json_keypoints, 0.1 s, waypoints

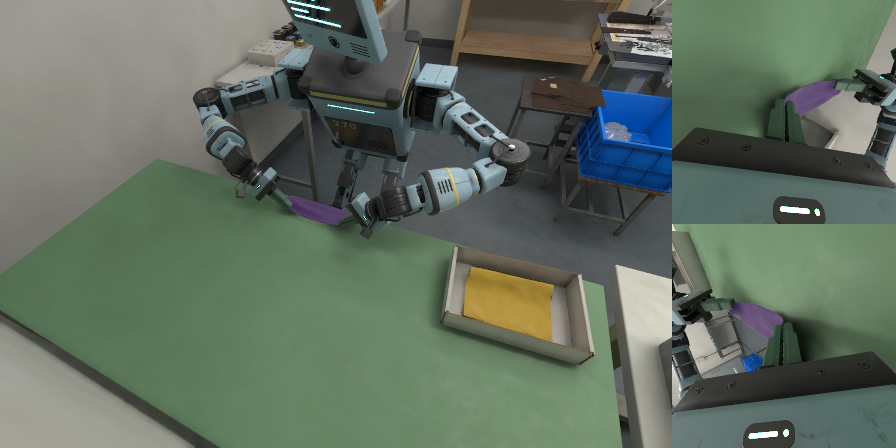R 491 -100 33, 0 75 -66, 15 -65 -74, 2. L 495 106 33, 0 -75 -66, -14 -66 74, 2. Base. Camera 1100 394 751, -60 -31 -73, -41 91 -5
{"right": {"points": [490.9, -190.2, 112.3, 489.1, -92.9, 41.3, 492.4, -107.1, 25.1]}, "left": {"points": [495.1, 195.9, 112.6, 493.2, 99.0, 40.9, 496.2, 113.3, 24.8]}, "base": [0.0, 0.0, 0.000]}

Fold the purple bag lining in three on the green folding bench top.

{"right": {"points": [490.2, -190.3, 112.4, 488.6, -93.5, 40.7, 491.7, -106.6, 25.8]}, "left": {"points": [493.7, 195.9, 112.8, 492.1, 99.6, 40.5, 494.9, 112.7, 25.7]}, "base": [0.2, 0.0, 0.000]}
